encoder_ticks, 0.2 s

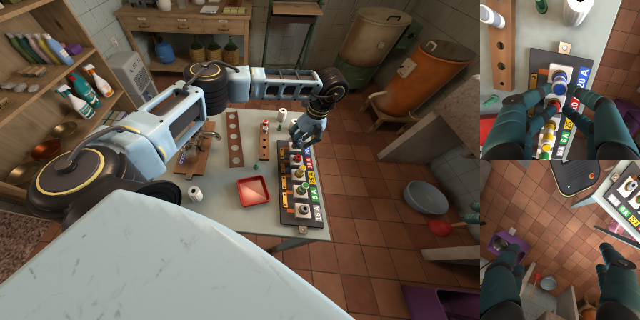R joints 112 77 -89 117 105 -107 -25, 388 -322 254, 0 0 -100, 38 93 0, 112, tips 19 -66 131, 19 66 131, -19 66 131, -19 -66 131. L joints 86 18 -91 70 -93 87 3, 549 70 83, 0 1 -100, 64 -77 -1, 17, tips 18 16 131, 19 -17 131, -19 -12 129, -19 11 129. Torso joints 706. Base. Head 35 57. Camera 111 39 542, 44 31 -84, 57 -82 0
3324,2919,1032,3379,3243,828,1762,112,19,-66,131,19,66,131,-19,66,131,-19,-66,131,3026,2251,1011,2846,990,3034,2077,17,18,16,131,19,-17,131,-19,-12,129,-19,11,129,706,0,0,2048,2446,2697

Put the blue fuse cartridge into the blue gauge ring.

3324,2919,1032,3379,3243,828,1762,112,19,-66,131,19,66,131,-19,66,131,-19,-66,131,3020,2252,1008,2846,985,3026,2076,2,18,13,130,19,-13,130,-19,-14,130,-19,14,130,706,0,0,2048,2446,2697
